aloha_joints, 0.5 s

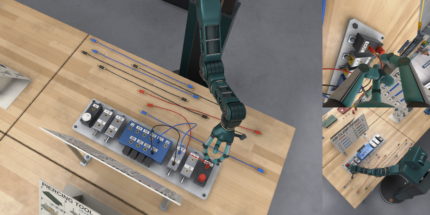R joints -38 38 81 -4 -113 36, 577 304 118, 72 2 -69, 69 0 72, 30, tips 0 29 105, 17 10 152, -18 10 152. Torso joints 670. Base. Camera 975 245 1233, -40 -19 -90, -46 89 2
[-0.670, 0.655, 1.412, -0.066, -1.970, 0.628, 0.20, 0.000, 0.029, 0.105, 0.017, 0.010, 0.152, -0.018, 0.010, 0.152, 0.670, 0.000, 0.000, 0.000]

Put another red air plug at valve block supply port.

[-0.636, 0.328, 2.030, -0.441, -1.992, 0.020, 0.20, 0.000, 0.029, 0.107, 0.017, 0.010, 0.152, -0.018, 0.010, 0.152, 0.670, 0.000, 0.000, 0.000]
